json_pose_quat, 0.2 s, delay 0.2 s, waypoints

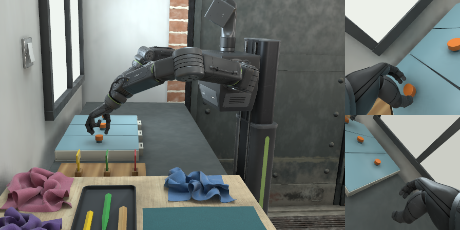R 410 -399 152, 0 1 -100, 99 10 0, 39, tips 13 13 104, 20 65 105, 6 66 105, -9 34 55, -18 33 50. L 595 103 87, 0 0 -100, -97 25 0, 38, tips 13 -14 105, 20 -64 105, 6 -65 105, -8 -34 56, -18 -33 50. Base. Camera 695 1467 501, -26 -93 -25, -96 26 3
{"right": {"position": [0.410, -0.399, 0.152], "rotation": [0.001, -0.670, -0.742, -0.003], "gripper": 0.039, "thumb": [0.013, 0.013, 0.104], "index": [0.020, 0.065, 0.105], "middle": [0.006, 0.066, 0.105], "ring": [-0.009, 0.034, 0.055], "little": [-0.018, 0.033, 0.050]}, "left": {"position": [0.595, 0.103, 0.087], "rotation": [0.000, -0.614, 0.789, -0.001], "gripper": 0.038, "thumb": [0.013, -0.014, 0.105], "index": [0.020, -0.064, 0.105], "middle": [0.006, -0.065, 0.105], "ring": [-0.008, -0.034, 0.056], "little": [-0.018, -0.033, 0.050]}, "base": [0.000, 0.000, 0.000]}

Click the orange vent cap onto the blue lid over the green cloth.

{"right": {"little": [-0.018, 0.033, 0.049]}, "left": {"position": [0.595, 0.103, 0.071], "rotation": [0.001, -0.617, 0.787, 0.003], "little": [-0.018, -0.034, 0.050]}, "base": [0.000, 0.001, 0.000]}
